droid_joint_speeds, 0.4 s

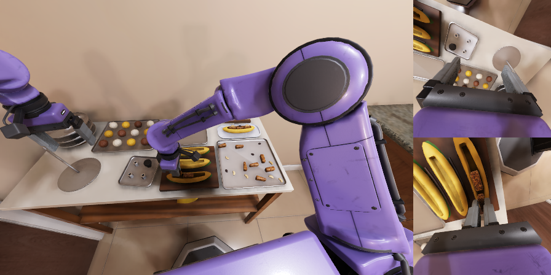R joints 141 -7 45 100 -14 -58 1, 413 41 96, 0 0 -100, -96 27 0, 13. L joints 168 16 0 98 7 -84 27, 480 320 265, 0 0 -100, 0 100 0, 94. Torso joints 676. Base. Camera 127 -17 591, 65 -15 -74, -22 -98 0

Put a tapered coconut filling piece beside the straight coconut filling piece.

[-0.08, -0.08, -0.07, 0.03, -0.11, 0.21, -0.02, 0.87, 0.00, 0.00, 0.00, 0.00, 0.00, 0.00, 0.00, 0.00, 0.000, 0.000, 0.000, 0.000]
